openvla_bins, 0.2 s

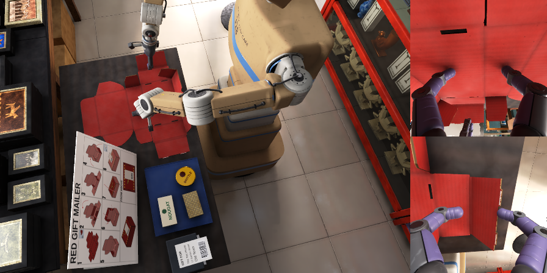R -263 -349 1372, -23 31 92, -24 -94 26, 50, tips 0 -31 130, 0 36 131. L -244 -108 1312, -13 -1 99, -97 21 -13, 76, tips 0 46 146, 0 -47 146. Base. Camera 1191, 4 -39 -92

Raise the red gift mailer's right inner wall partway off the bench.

131 138 123 156 122 133 66 128 128 128 128 126 128 128 128 128 128 128 128 152 128 128 128 128 128 128 128 128 128
